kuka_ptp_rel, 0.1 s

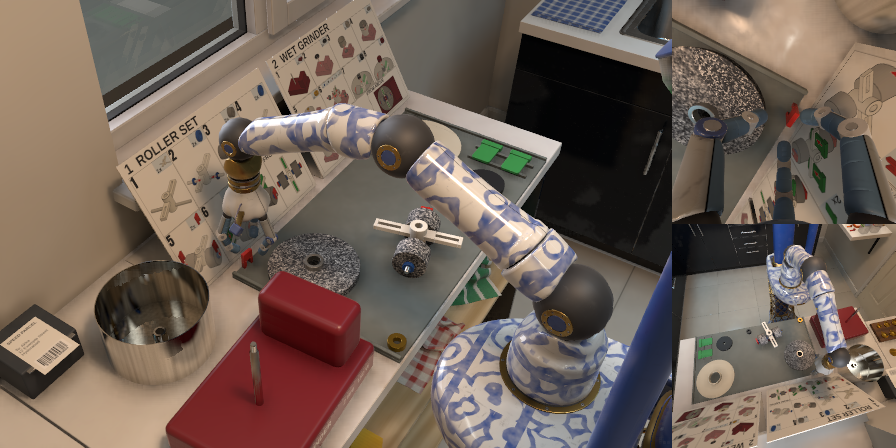R joints 5 59 10 56 -9 66 7, 674 -8 940, -1 0 -100, 100 -7 -1, 44, tips 0 -30 146, 26 15 146, -26 15 146. Torso joints 587. Base. Camera -31 801 1961, 39 -63 -67, -84 -54 1

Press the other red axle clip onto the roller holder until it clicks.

PTP_REL {A1 0.01, A2 0.07, A3 0.00, A4 -0.06, A5 0.00, A6 -0.02, A7 -0.02}
GRIP(43.5)
